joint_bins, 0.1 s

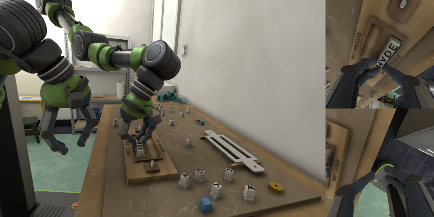R joints 24 -5 134 39 -107 131, 404 -293 895, 0 0 -100, -72 -69 0, 21, tips 0 -19 145, 12 18 146, -12 18 146. L joints -40 54 37 28 -107 88, 537 -184 860, -1 30 -95, -78 -60 -18, 6, tips 0 13 145, 12 -13 146, -12 -7 145. Torso joints 569. Base. Camera 596 -625 1080, 2 96 -27, 100 0 7

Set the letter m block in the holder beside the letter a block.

128 128 128 128 128 128 43 128 128 128 128 128 128 128 128 128 128 128 128 128 128 128 0 128 127 128 128 130 127 128 129 128 128 128 128 128
